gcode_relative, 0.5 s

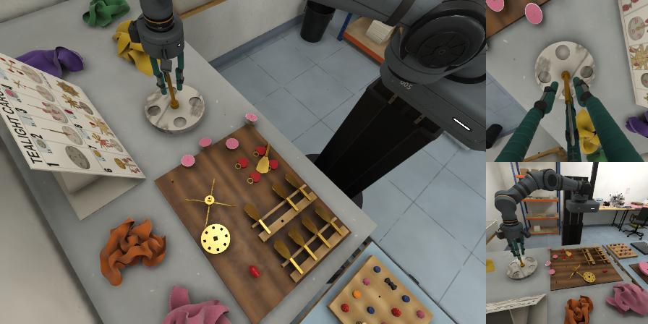R 471 -494 120, 2 -6 -100, 97 25 1, 38. Base. Camera 703 23 700, -35 -29 -89, -75 66 8

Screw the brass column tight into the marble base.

G91 G1 X-1.4 Y1.7 Z-4.6 A-5.6 B2.9 C29.1 S38.1
